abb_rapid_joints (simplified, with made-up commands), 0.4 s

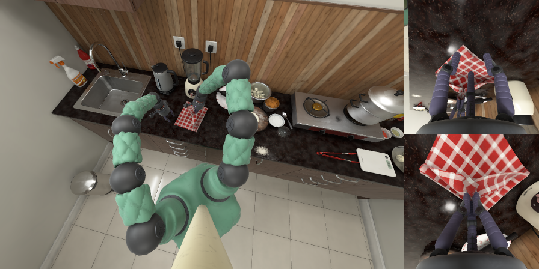R joints 21 38 15 92 -21 23 67, 553 -314 99, 15 14 -98, 93 30 19, 6. L joints -18 74 9 54 -10 48 -46, 627 -121 85, -4 -20 -98, 94 31 -10, 50. Torso joints 388. Camera 28 -35 976, 35 -22 -91, -54 -84 0
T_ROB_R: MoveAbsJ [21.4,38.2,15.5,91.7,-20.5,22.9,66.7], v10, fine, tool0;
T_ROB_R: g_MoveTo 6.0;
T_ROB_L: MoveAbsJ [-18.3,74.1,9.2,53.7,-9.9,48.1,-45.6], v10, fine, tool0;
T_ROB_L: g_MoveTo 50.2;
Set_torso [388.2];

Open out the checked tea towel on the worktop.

T_ROB_R: MoveAbsJ [24.7,37.9,14.2,93.1,-10.3,21.5,53.9], v50, fine, tool0;
T_ROB_R: g_MoveTo 4.7;
T_ROB_L: MoveAbsJ [-23.6,78.8,10.8,51.8,-9.7,44.2,-40.0], v200, fine, tool0;
